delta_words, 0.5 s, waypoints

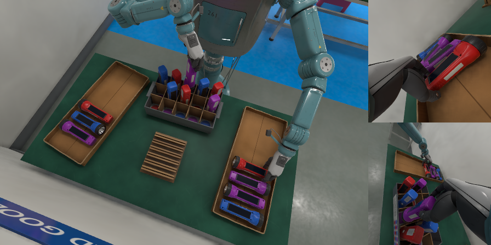R 64 608 503, -1 100 3, 46 3 -89, 22, tips 17 21 124, 16 72 125, 6 45 63. L 395 832 102, -8 98 -19, 37 21 91, 30, tips 15 -16 124, 15 -78 125, 6 -43 74. Base. Camera 1642, 4 93 38, 100 -5 0

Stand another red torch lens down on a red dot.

R right 0 close 15t502515497i501485497m500500500 L right 0 close 9t500495500i501506500m500500499 B500500500
